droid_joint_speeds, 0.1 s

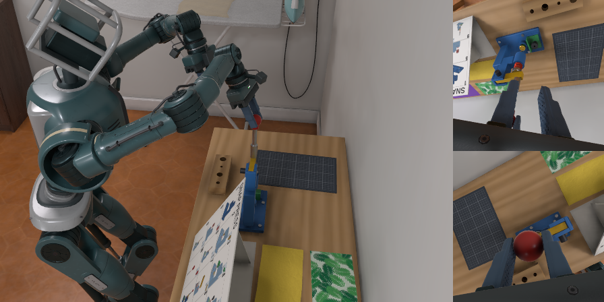R joints 118 7 -103 79 -86 90 -83, 532 -21 353, 38 -21 -90, -48 -88 0, 33. L joints 99 45 -65 116 -82 93 -150, 417 113 390, 30 -29 -91, 70 72 0, 26. Torso joints 388. Base. Camera 297 -1214 1173, 10 79 -61, 99 -12 1

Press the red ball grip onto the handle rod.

[-0.07, -0.03, -0.05, 0.02, -0.03, -0.02, 0.03, 1.00, 0.00, 0.00, 0.00, -0.01, 0.00, 0.00, -0.01, 0.76, 0.000, 0.000, 0.000, 0.00]
